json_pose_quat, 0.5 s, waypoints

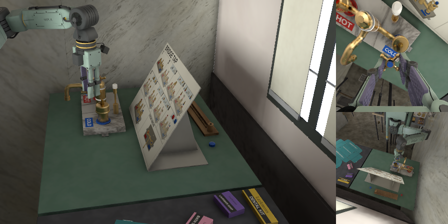R 568 136 909, 0 0 -100, 54 -84 0, 33. Base. Camera 527 -1089 1456, 22 86 -46, 97 -24 2
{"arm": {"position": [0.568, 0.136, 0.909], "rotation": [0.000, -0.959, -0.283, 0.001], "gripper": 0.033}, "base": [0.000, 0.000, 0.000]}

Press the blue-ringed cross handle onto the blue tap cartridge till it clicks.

{"arm": {"position": [0.610, 0.130, 0.907], "rotation": [0.001, -0.927, -0.374, 0.000], "gripper": 0.025}}
